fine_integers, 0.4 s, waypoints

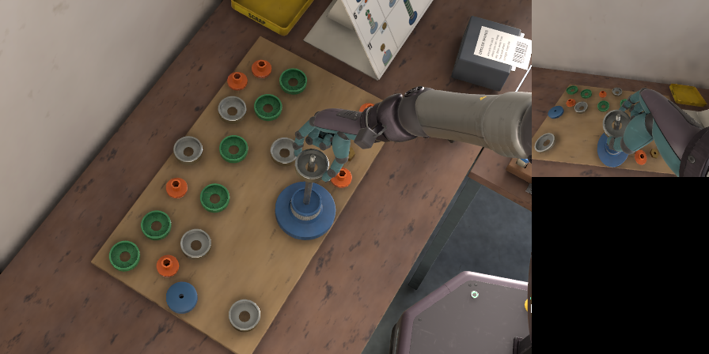R 544 -102 236, 27 42 -87, 83 -55 0, 36, tips 15 11 124, 15 78 125, 6 45 63, -10 43 56, -22 41 51. Camera 515 514 1500, 7 -41 -91, -98 -20 1
54417,-10249,23578,-24795,-13314,-6626,3563,1506,1075,12435,1477,7775,12545,619,4500,6296,-1008,4342,5568,-2181,4142,5084

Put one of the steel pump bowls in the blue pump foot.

54401,-10253,14271,-24824,-13319,-6657,2027,1594,2320,12338,1609,6577,12332,616,4509,6298,-1021,4371,5544,-2140,4142,5087
